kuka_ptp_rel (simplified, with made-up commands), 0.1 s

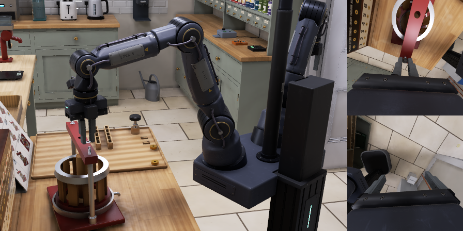R joints 51 -5 -13 90 -10 76 -63, 182 -566 1166, 0 0 -100, 0 -100 0, 110. L joints 55 6 -20 76 -3 79 -85, 167 638 1162, 0 0 -100, -19 -98 0, 15. Torso joints 590. Base. Camera -883 1291 1704, 68 -64 -36, -68 -73 3

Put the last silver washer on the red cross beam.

L: PTP_REL {A1 -0.09, A2 -0.14, A3 0.04, A4 0.25, A5 -0.09, A6 -0.10, A7 0.13}
L: GRIP(11.3)
